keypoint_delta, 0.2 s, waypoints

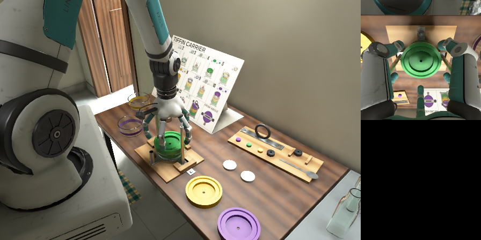R -52 530 677, 0 100 0, 26 0 96, 118, tips 0 -67 147, 64 -21 147, 39 54 147, -40 54 146, -64 -21 147. Base. Camera 1384, -2 57 82, 100 3 0

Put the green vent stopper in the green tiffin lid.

R500450501500500503498500495t500501500i499500500m500500500r500500500l500500500 B500500500
